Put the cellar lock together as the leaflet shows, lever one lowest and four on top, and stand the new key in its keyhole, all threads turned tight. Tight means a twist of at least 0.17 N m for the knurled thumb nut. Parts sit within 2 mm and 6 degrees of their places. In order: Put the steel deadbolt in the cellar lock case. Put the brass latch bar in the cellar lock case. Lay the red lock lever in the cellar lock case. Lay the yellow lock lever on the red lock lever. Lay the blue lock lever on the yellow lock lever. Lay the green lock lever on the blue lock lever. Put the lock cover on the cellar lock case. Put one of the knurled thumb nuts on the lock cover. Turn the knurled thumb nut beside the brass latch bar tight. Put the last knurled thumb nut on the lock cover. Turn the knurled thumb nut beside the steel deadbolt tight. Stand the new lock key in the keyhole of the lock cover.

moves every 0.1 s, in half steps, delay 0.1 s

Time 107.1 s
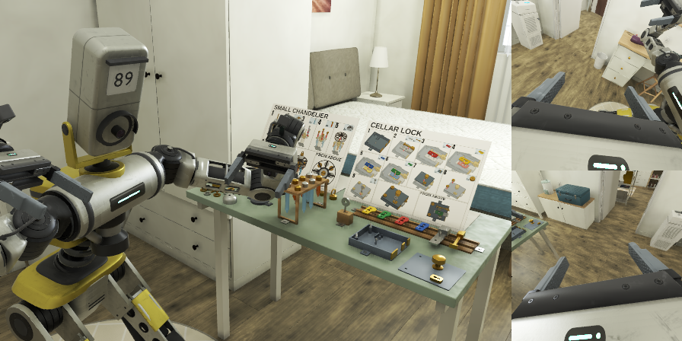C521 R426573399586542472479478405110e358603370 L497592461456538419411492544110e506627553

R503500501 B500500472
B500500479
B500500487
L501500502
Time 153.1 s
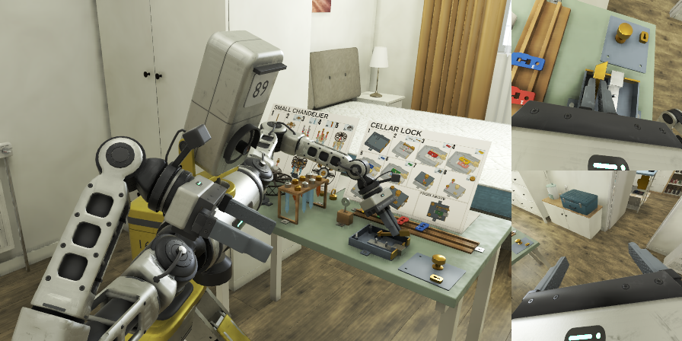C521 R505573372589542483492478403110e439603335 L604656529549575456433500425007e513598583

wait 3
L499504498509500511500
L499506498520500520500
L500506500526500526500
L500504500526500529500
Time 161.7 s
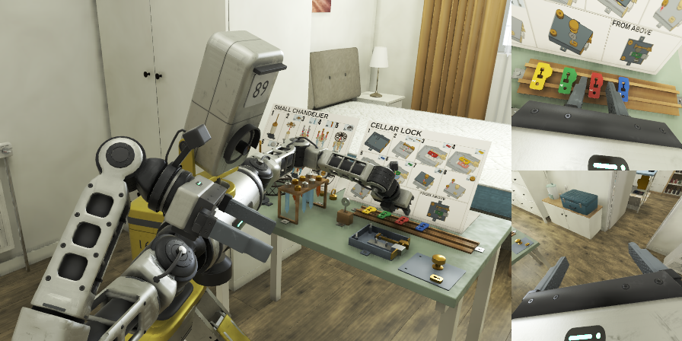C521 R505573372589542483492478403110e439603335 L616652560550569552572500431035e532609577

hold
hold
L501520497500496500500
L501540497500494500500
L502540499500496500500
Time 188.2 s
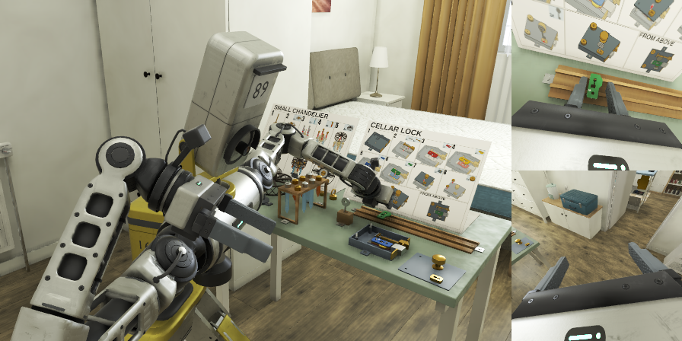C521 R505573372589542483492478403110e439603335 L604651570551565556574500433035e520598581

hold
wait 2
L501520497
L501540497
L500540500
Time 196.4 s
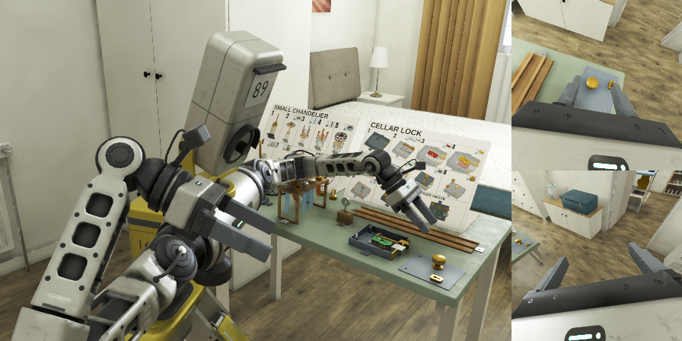C521 R505574371589542483492478403110e439603335 L616637502560567456441500420056e533621575

L502504506501500502500
L503502501
L500500500500500500500
hold
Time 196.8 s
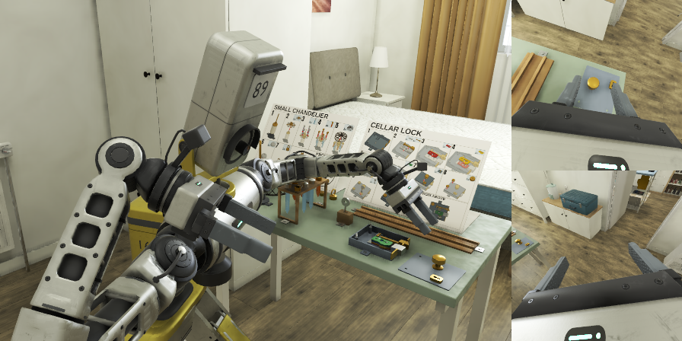C521 R505573371589542483492478403110e439603335 L616637502559567456440500420056e533621574

L500500500
Le499490503
Le499474506
Le495462510
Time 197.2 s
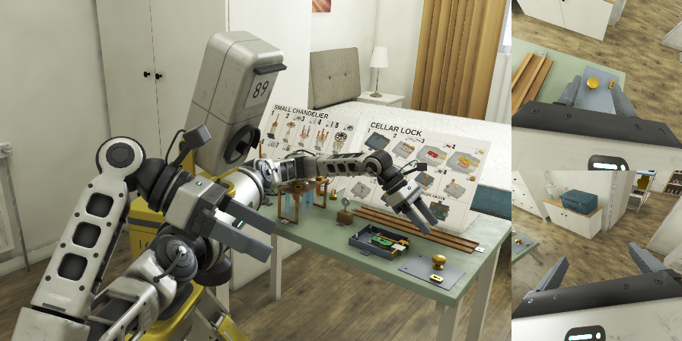C521 R505573372589542483492478403110e439603335 L616637502560567456440500420056e533621574

Le497464507
Le495470508
Le498476504
Le498482504
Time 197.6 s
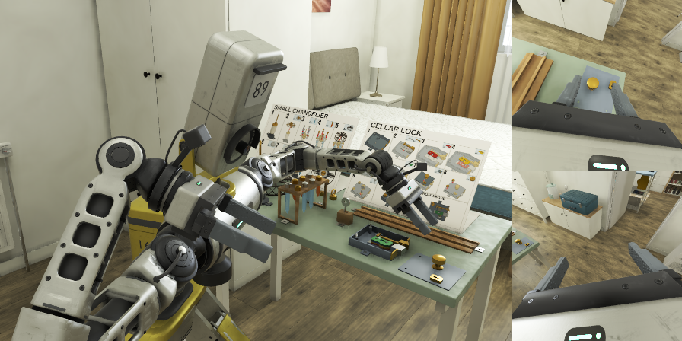C521 R505574372589542483492478403110e439603335 L616637502560567456440500420056e532613576

hold
Le499486503
hold
Re500500500 Le498486501
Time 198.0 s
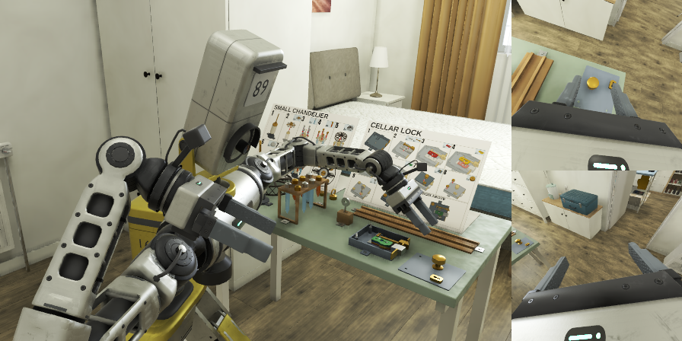C521 R505573372589542483492478403110e439603334 L616637502560567456440500420056e532610576

hold
hold
hold
hold
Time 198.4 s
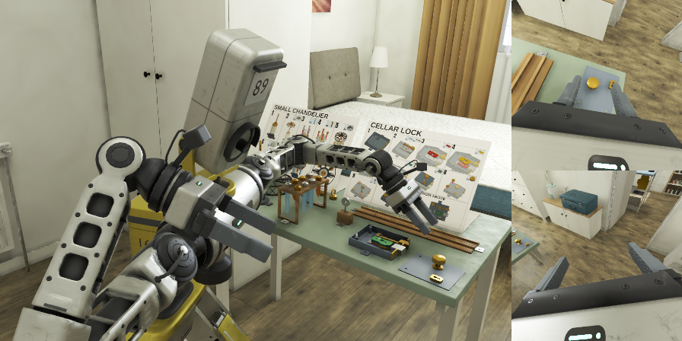C521 R505573372589542483492478403110e439603334 L616637502560567456440500420056e532608577

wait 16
R500498500
R500496500
R500490500e500490500 Le498490501
R500484500e502484499 L500502500e498482501
R500478500e503478498 Le498478501
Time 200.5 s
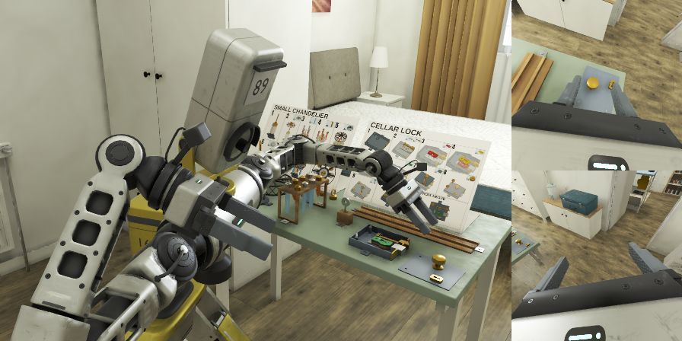C521 R505572372589542483492478403110e439602335 L616637502560567456440500420056e532607577

R500474500e502474499 Le498476501
R500470500e502470499 Le498470501
R500466500e502466499 Le498468501
R500462500e500462500 Le500466500
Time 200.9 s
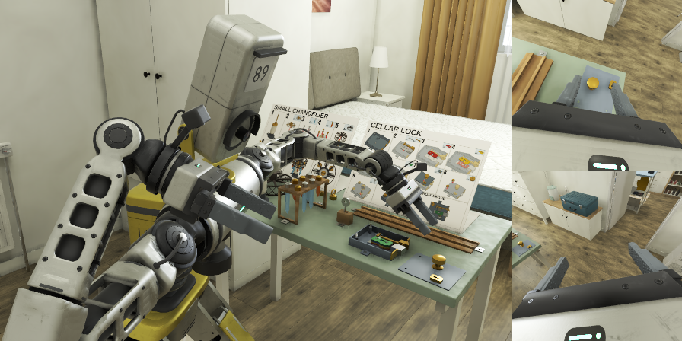C521 R505566372589542483492478403110e439596334 L616637502559567456440500420056e532602577

R500460500e498460501 Le500468500
R500460500e498458501 Le502468499
R500458500e498458501 Le502468499
R500460500e500460500 Le502468499
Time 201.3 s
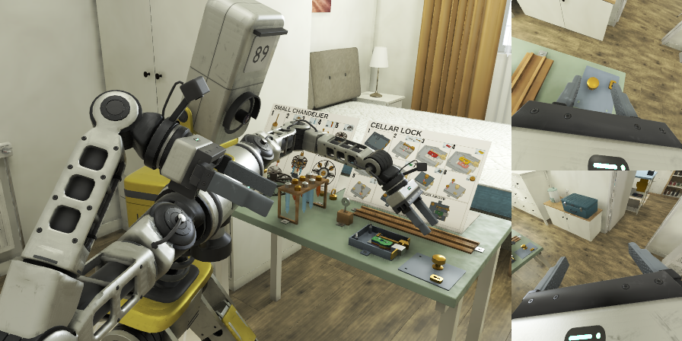C521 R505557372589542483492478403110e439587335 L616637502560567456440500420056e532594577

R500462500e502462499 Le503470498
R500466500e504466499 Le503470498
R500470500e503470498 Le503474498
R500474500e502474499 L500498500e503480498
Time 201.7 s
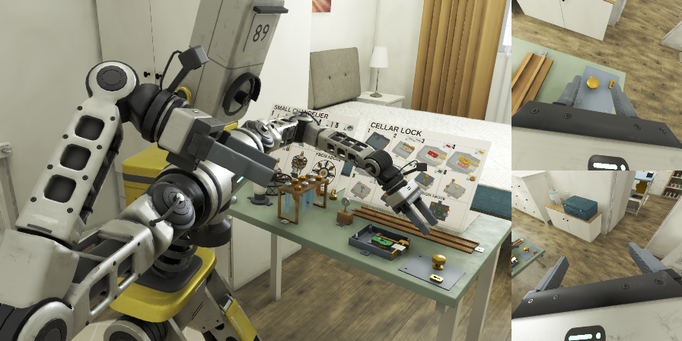C521 R505549372589542483492478403110e439578334 L616637502560567456440500420056e532587576

R500478500e500478500 Le502484499
R500484500e500484500 Le502488499
R500490500e501490497
hold
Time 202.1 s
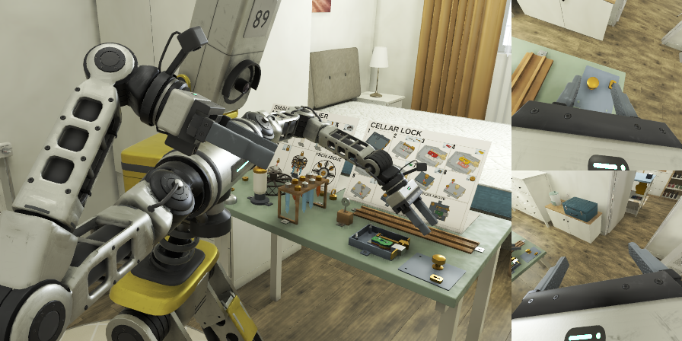C521 R505544372589542483492478403110e439573334 L616637502559567456440500420056e533584576

R500498500
hold
hold
L503500498501500502500
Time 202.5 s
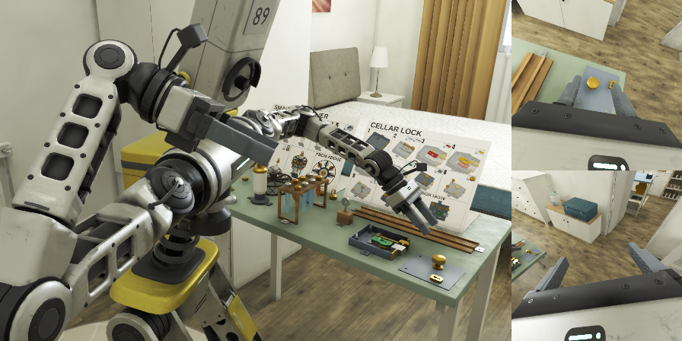C521 R505543372589542483492478403110e439573334 L616637502560567456440500420056e533583576

L517514489507506507500
L531530478513514516500
L535544473515518519500
L530548476515516516500
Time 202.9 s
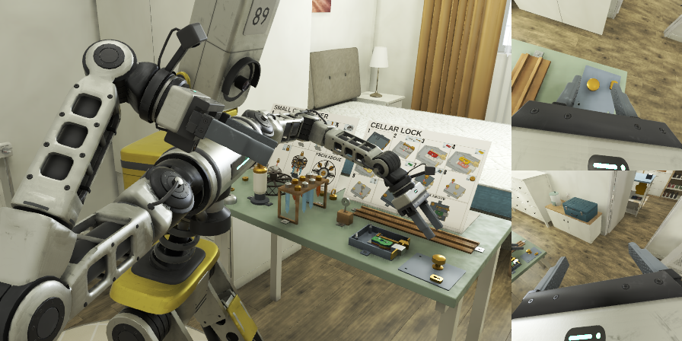C521 R505543372589542483492478403110e439573334 L620641500553573457436500423056e538587572

L516540485508510509500
L506528494
hold
hold
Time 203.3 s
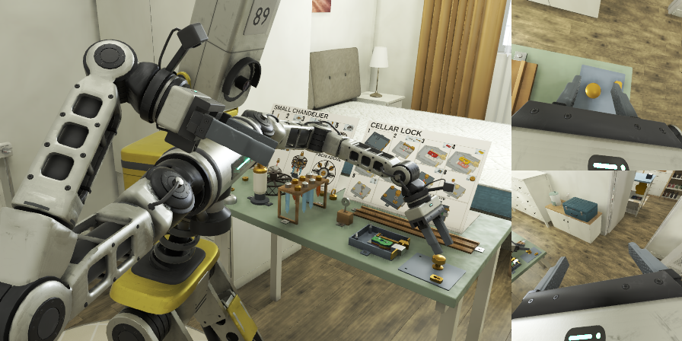C521 R505543372589542483492478403110e439573334 L624649496543580457430500428056e545593565

L498500501
hold
L500500500501500502500
hold
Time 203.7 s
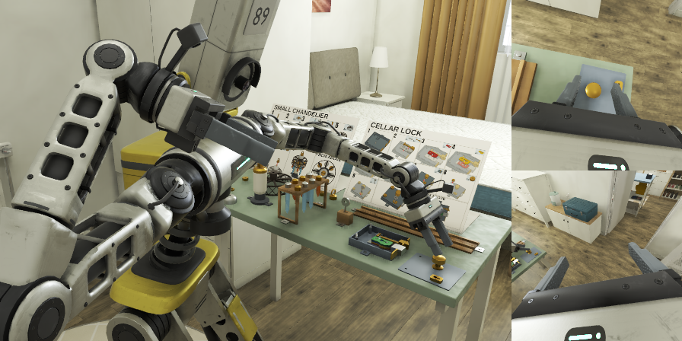C521 R505543372589542483492478403110e439573334 L624650496544579458430500428056e545593565

hold
hold
L501518502
L501536502
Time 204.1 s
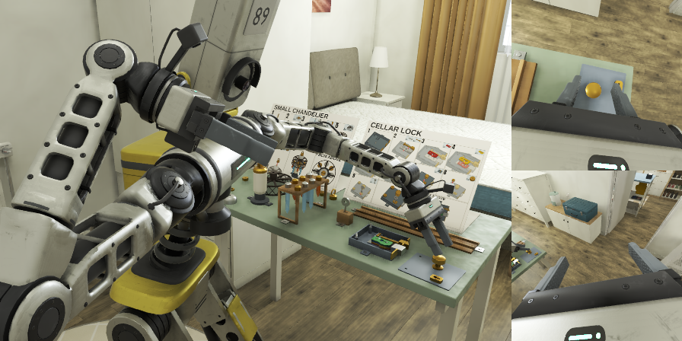C521 R505543372589542483492478403110e439573334 L624650496543580458430500428056e545593565

L498544501
L500540500
L500534500
L500522500
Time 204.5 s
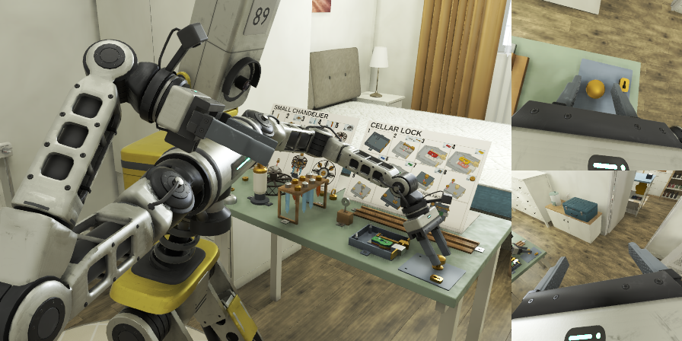C521 R505543372589542483492478403110e439573334 L624658496543580458430500428056e546596563

L498512501
hold
hold
L500498500500500500467
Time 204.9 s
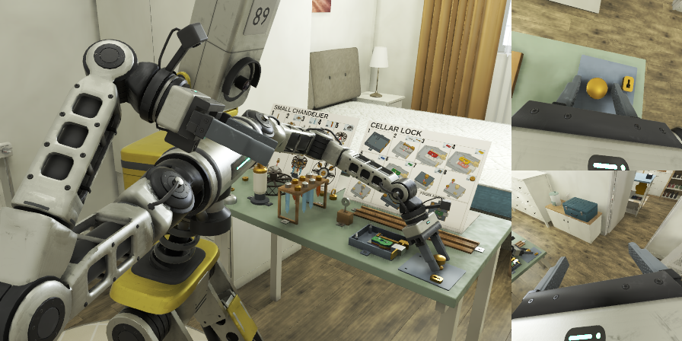C521 R505543372589542483492478403110e439573334 L624661496543580458430500428056e546597563

hold
hold
hold
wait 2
L500480500
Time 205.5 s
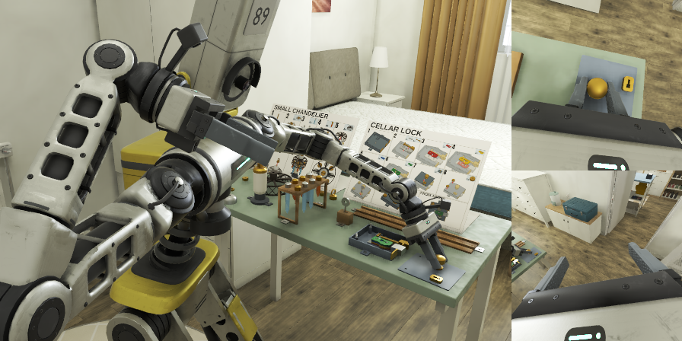C521 R505543372589542483492478403110e439573334 L623661496543580458430500428033e546597563

L497460502
L480440513499498498500
L455434529
L433444544500498500500
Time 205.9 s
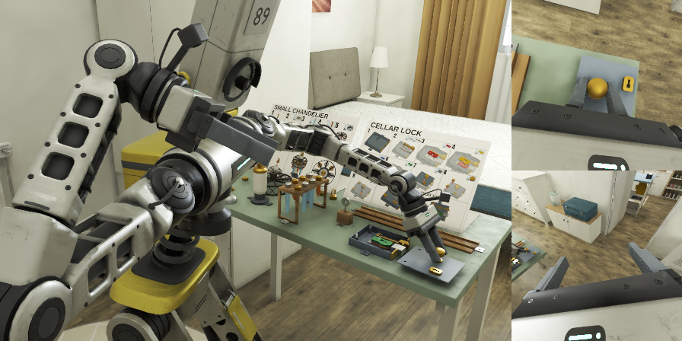C521 R505543372589542483492478403110e439573334 L620652499544580459431500428033e541591569

L417462549500496500500
L416472547
L422476541498498501500
L435484533
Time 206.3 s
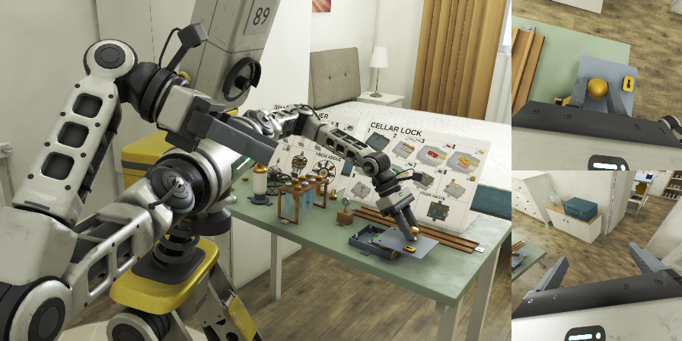C521 R505543372589542483492478403110e439573334 L605645508545580460432501426033e530580578

L450494525
L468502516
L484508508
L492506503
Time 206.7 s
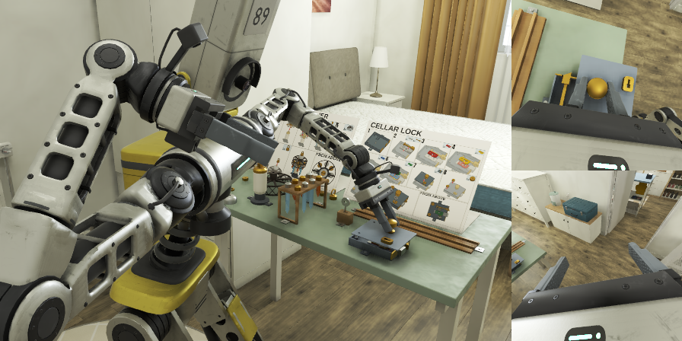C521 R505543372589542483492478403110e439573334 L594643514545580460433500426033e521571581

hold
hold
L500498500
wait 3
L504500517
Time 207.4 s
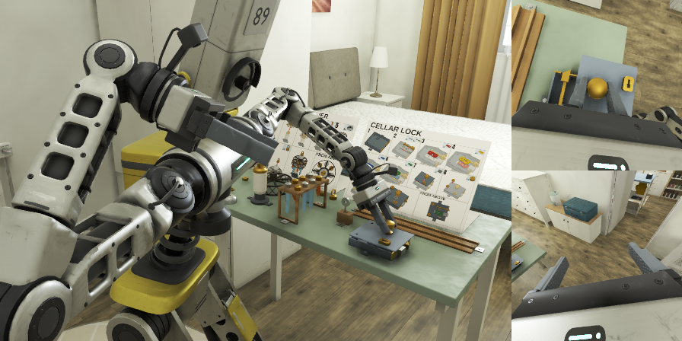C521 R505543372589542483492478403110e439573334 L593644514545580460433500426033e521571581

L510504537498498501500
L513508553
L515510560
L512514554
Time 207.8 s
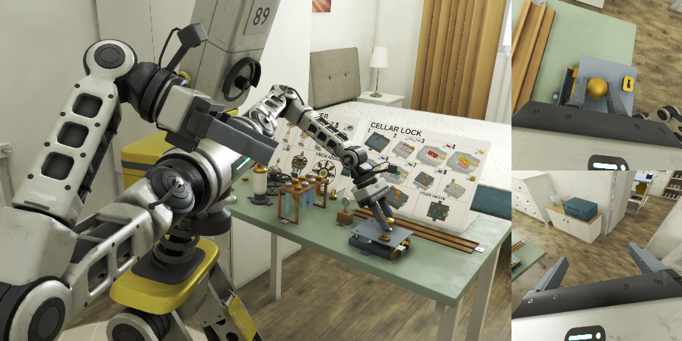C521 R505543372589542483492478403110e439573334 L596646523545580459433499425033e519569582

L508518542
L506518524502498499500
L501514509
L498506501
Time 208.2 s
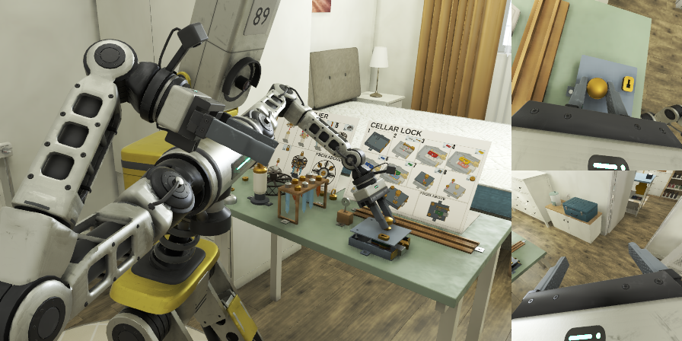C521 R505543372589542483492478403110e439573334 L597650531545580460434500425033e519568582

hold
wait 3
L501496497498500501500
hold
hold
